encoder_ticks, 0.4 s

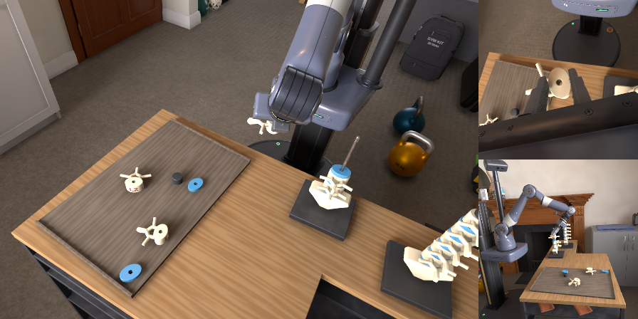R joints -16 47 66 -11 108 -16, 454 73 261, -57 -36 -74, -54 84 0, 33. Torso joints 461. Base. Camera 988 310 716, -59 -35 -73, -59 80 9
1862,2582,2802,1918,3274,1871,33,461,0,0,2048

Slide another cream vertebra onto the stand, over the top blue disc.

1723,2525,2863,1809,3229,1719,0,461,0,0,2048
